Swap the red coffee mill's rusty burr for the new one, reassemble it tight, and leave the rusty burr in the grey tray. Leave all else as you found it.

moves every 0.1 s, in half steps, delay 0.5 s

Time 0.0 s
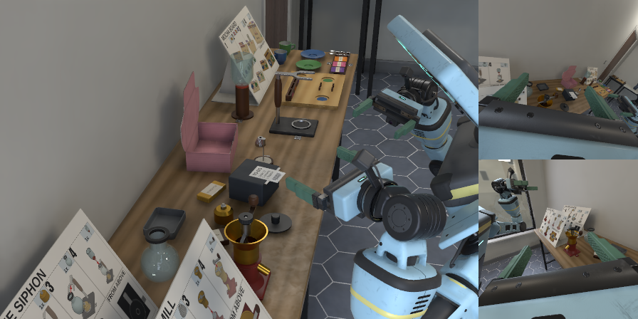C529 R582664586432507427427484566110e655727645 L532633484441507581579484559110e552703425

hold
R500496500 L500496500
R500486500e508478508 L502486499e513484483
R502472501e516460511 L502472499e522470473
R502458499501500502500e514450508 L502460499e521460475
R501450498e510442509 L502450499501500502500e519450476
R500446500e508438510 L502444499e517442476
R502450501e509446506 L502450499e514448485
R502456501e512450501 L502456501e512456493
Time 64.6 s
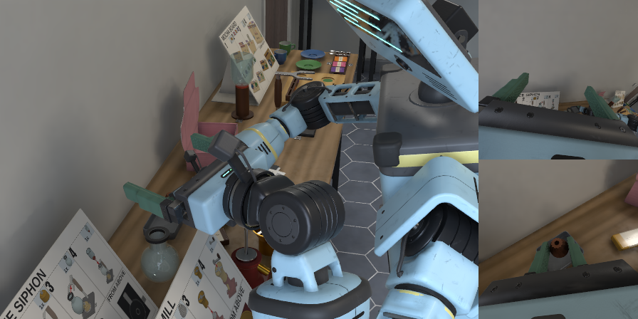C529 R449721595435556550561500579035e546659605 L473595424425507565564484575110e527663362

hold
hold
hold
hold
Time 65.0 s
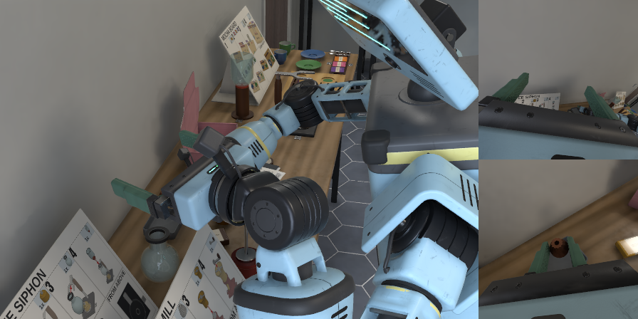C529 R447720596434556551561500579035e543659607 L472595424424507565564484575110e525663364

hold
R500502500
R502516501
R504528499
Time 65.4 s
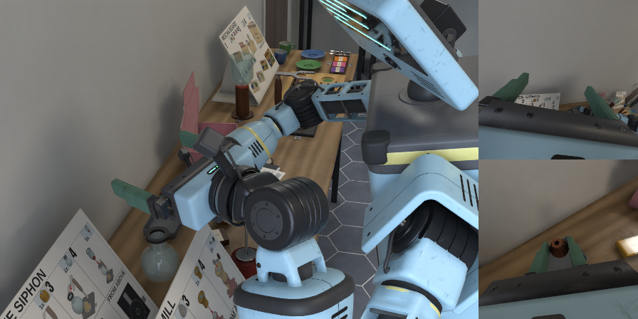C529 R447720596434556551561500579035e543659607 L471595425424507565564484575110e525663364

R504532499
R502528499500502500500
R502516501
hold
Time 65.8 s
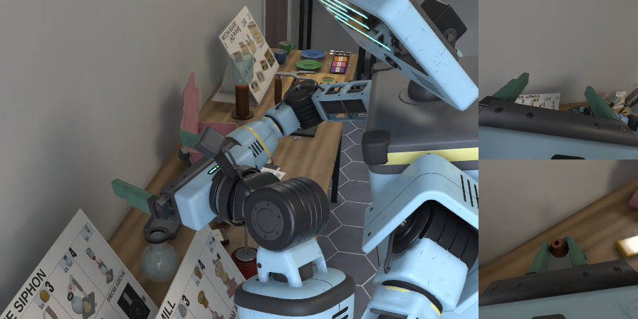C529 R447720596434556551561500579035e543659607 L471595425424507565564484575110e524663364

hold
R500500500
hold
hold
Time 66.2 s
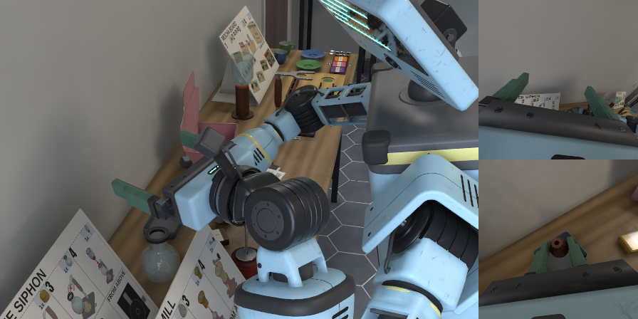C529 R448727596435556551562500579035e542663605 L471595425424507565564484575110e524663364

hold
R488518499
R475538499
R480552499
R490550499
R498540499
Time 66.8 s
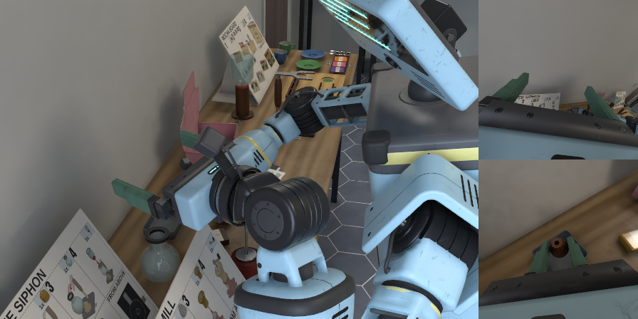C529 R448727596435556551562500579035e542663605 L471595425424507565564484575110e524663364

R500526500
hold
R502504499
hold
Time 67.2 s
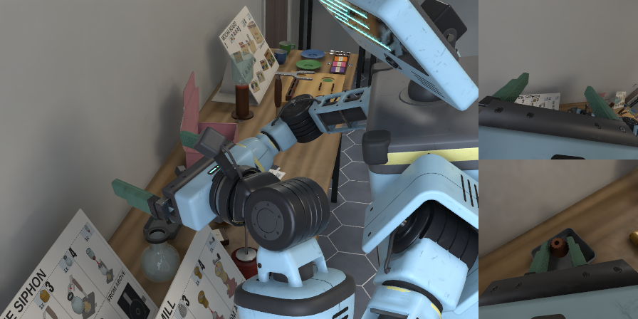C529 R444736596435556551562500579035e540669598 L471595425424507565564484575110e524663364

hold
hold
R502504501501500498510
R502504501501500498507
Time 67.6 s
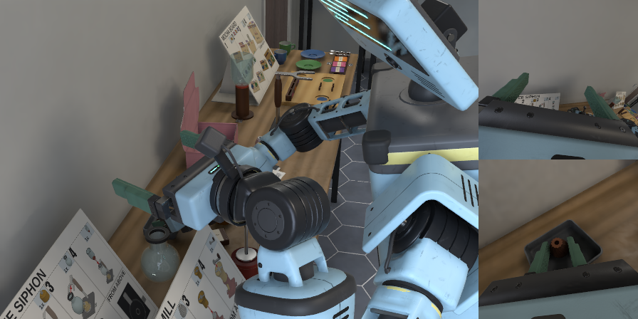C529 R443740596435556551562500579035e539670596 L471595425424507565564484575110e524663364

R500504500
R500504500
R503490497
R510464494
R508434494500500500518
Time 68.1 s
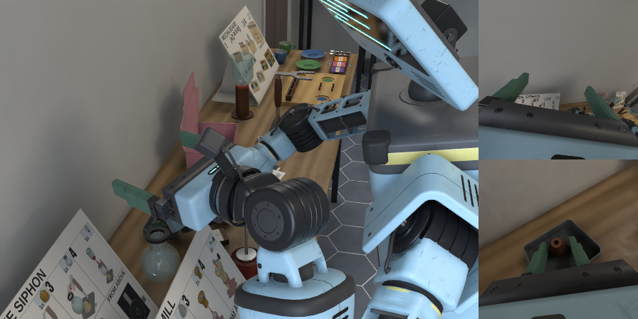C529 R443740596435556551562500579042e539670596 L471595424424507565564484575110e524663364

R505420495e505454535
R502422499e502454530
R498434501
R498458501
hold
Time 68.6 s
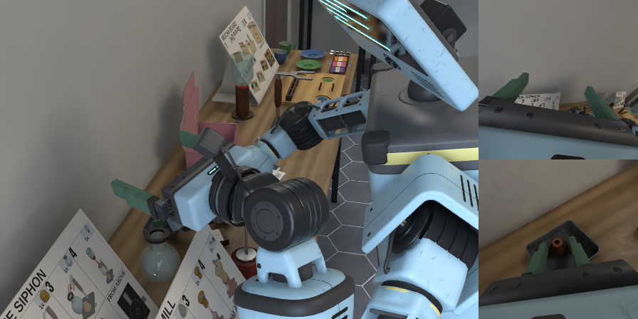C529 R445735595435556551562500579042e541667600 L471595425425507565564484575110e524663364

R499496502
hold
hold
B499499500
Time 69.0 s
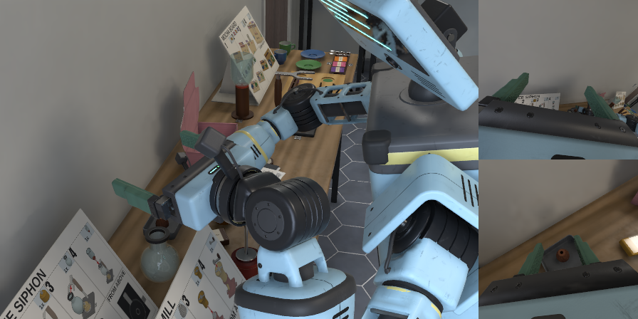C529 R445721595435556551562500579060e541660605 L471595425424507565564484575110e524663364

B498497500
B497493500
R502500501 B496488500
B494484500
B493481500
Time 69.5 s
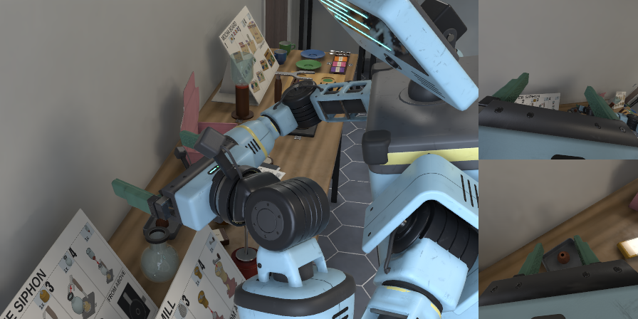C529 R445718595435556551562500579060e541659605 L471595425424507565564484575110e524663364

B491478500
B490475499
B489472499
B488470500
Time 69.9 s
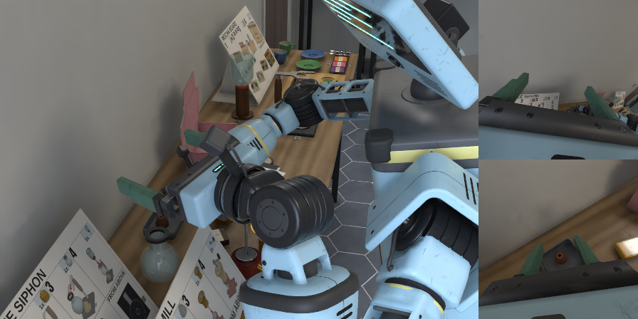C529 R447718598435556551562499579060e544659610 L473595428425507565564484575110e528663368

B487468500
B486466500
B486464500
B485463499
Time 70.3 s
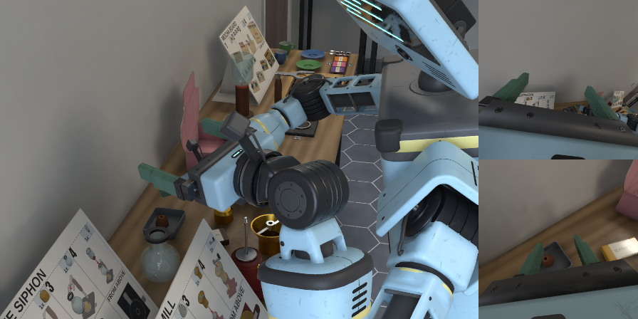C529 R454718607435556551562499579060e551659619 L479595437425507565564484575110e534663378

B485462499
B485462500
B485463500
B485463500
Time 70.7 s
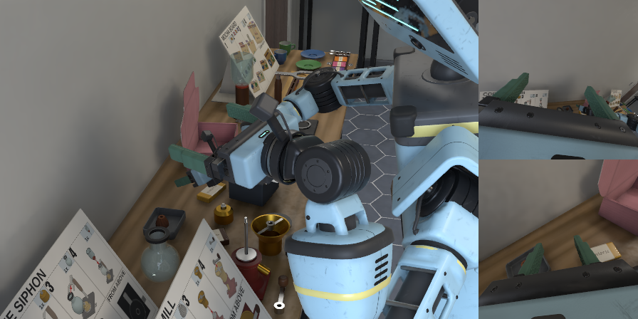C529 R463718620435556551562499579060e560659632 L489595450425507565564484575110e544663391

B486464499
B486466499
B487467500
B488469500
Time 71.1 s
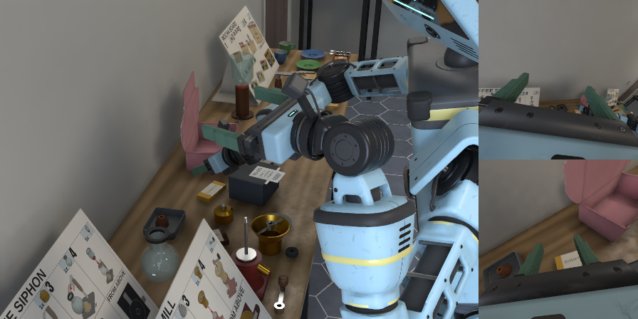C529 R474718635435556551562500579060e571659647 L499595465425507565564484575110e554663406

B489472500
B490475500
B491478500
B492481499
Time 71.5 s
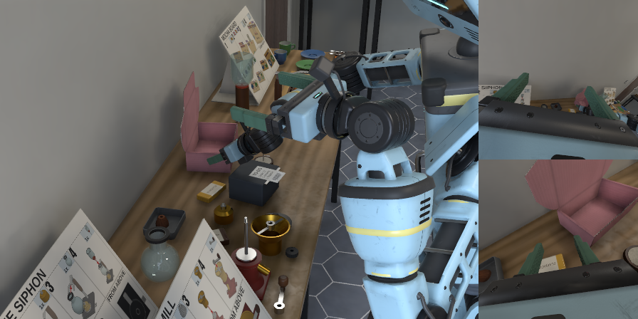C529 R484718649435556552562500578060e581659661 L509595479425507566564484575110e563663419

B494484499
B495488500
B497492500
B498496500
